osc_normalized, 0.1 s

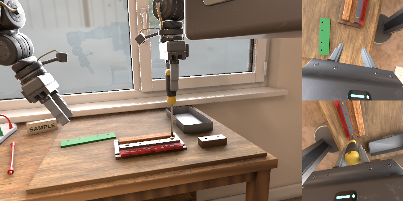R 448 -58 945, 0 0 -100, 91 -41 0, 33. L 560 220 884, -18 -45 -88, -93 36 0, 56. Camera -40 326 1048, 82 -52 -23, -54 -84 -5

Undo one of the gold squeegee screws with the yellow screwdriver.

[-0.004, 0.004, -0.012, 0.000, 0.000, -0.130, 0.98, 0.000, 0.000, 0.000, 0.000, 0.000, 0.000, -0.01]
